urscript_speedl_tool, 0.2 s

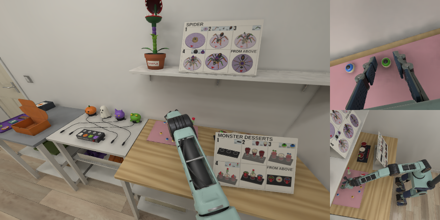R 90 657 843, 19 72 67, 96 0 -27, 44. Base. Head 5 31. Camera 697, 0 52 86, 100 0 0

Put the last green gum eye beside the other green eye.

speedl(in_tool([-0.009, 0.001, 0.024, 0.00, 0.00, 0.00]), a=5)
rq_move(175)
set_base([0.000, 0.000, 0.00])
set_head([0.00, 0.00])
